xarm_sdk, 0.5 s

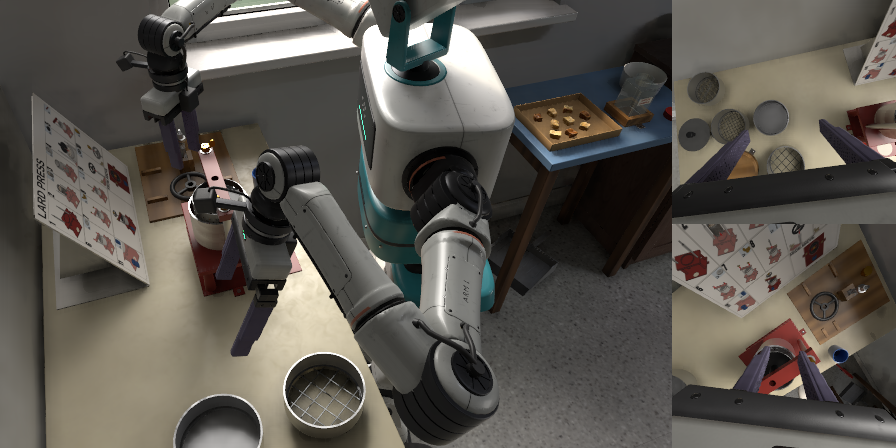R 489 -126 252, -1 0 -100, -46 -89 0, 52. L 369 309 312, 34 7 -94, 21 -98 0, 128. Base. Camera 284 798 997, -8 -69 -72, -100 8 4
right.set_servo_cartesian([489.3, -125.7, 251.7, 180.0, 0.3, -27.6])
right.set_gripper_position(344)
left.set_servo_cartesian([368.9, 308.8, 311.9, 179.9, -20.1, 12.0])
left.set_gripper_position(850)
base.move(0.0, 0.0, 0.0)

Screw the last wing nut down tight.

right.set_servo_cartesian([485.7, -170.4, 250.8, 180.0, 0.0, -27.5])
right.set_gripper_position(345)
left.set_servo_cartesian([368.8, 308.7, 311.9, 179.9, -20.1, 12.1])
